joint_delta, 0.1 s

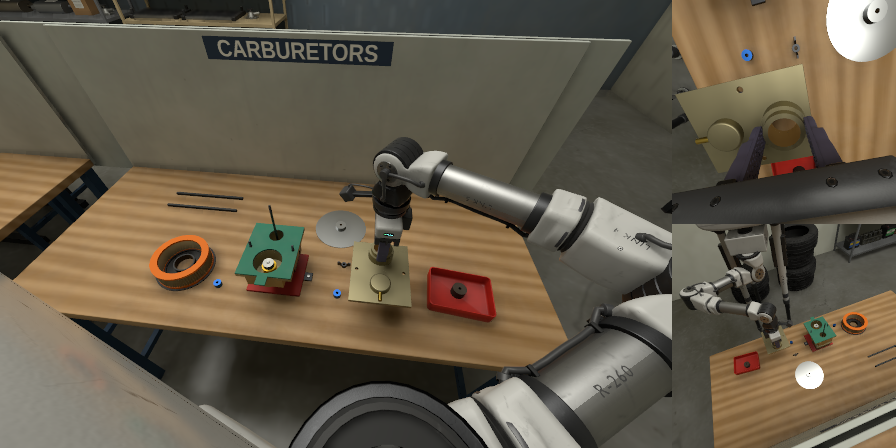R joints 46 100 -88 122 -81 87 -33, 632 110 155, 1 0 -100, 95 33 1, 46. Torso joints 649. Base. Head 26 47. Camera 242 35 640, 61 30 -73, 44 -90 0

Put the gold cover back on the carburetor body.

R452535553475560528533490 B500500500 E501500
